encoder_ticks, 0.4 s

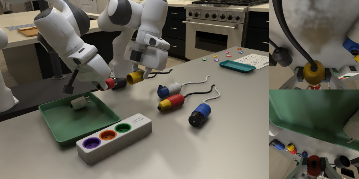R joints 18 21 11 114 33 24 -100, 645 -24 86, 21 44 -87, -95 -11 -29, 23. L joints 20 13 -2 122 33 39 -88, 617 145 79, 6 -37 -93, 99 15 0, 40. Camera 1352 -289 400, -80 44 -41, 51 86 -6
2256,2286,2177,3349,2424,2324,905,23,2274,2195,2025,3436,2423,2496,1044,40

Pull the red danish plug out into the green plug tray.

2209,2304,2120,3298,2370,2514,986,0,2267,2234,2037,3441,2452,2458,1011,30
